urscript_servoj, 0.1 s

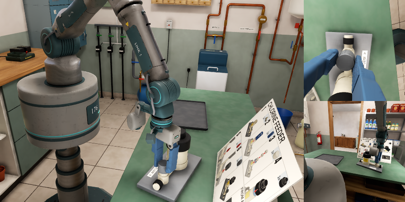R joints 34 50 96 0 34 -89, 511 -329 880, 0 0 -100, -82 57 0, 37. Torso joints 262. Camera 576 -982 1386, -13 91 -40, 99 16 3
servoj([0.5997, 0.8725, 1.6739, -0.0015, 0.5904, -1.5612])
rq_move(151)
set_torso([0.262])

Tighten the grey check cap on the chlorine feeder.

servoj([0.5872, 0.8753, 1.6692, 0.0088, 0.5842, -1.0861])
rq_move(168)
